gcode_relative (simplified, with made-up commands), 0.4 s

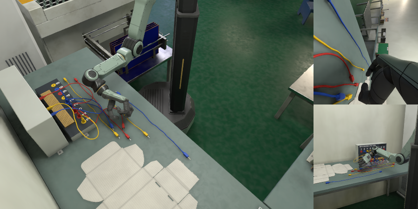R 221 598 821, -16 77 -62, -98 -19 2, 13, tips 22 34 129, 23 79 131, 8 52 89, -13 48 80. Base. Camera 28 1259 1761, 1 -63 -78, -100 -2 0

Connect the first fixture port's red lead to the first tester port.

G91 G1 X-1.4 Y0.5 Z-9.2 A0.8 B-0.6 C1.1 S12.5
